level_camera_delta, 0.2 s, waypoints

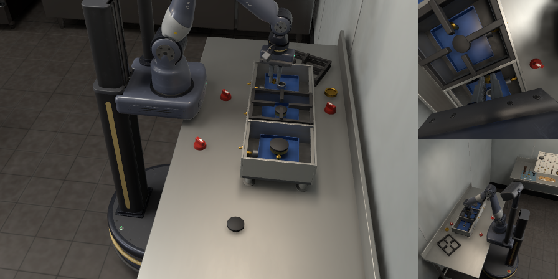R 226 928 1335, 0 100 0, -96 0 27, 13. Base. Camera 1095, 0 67 74, 100 0 0

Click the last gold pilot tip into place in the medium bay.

R529523529501488499487 B500500500
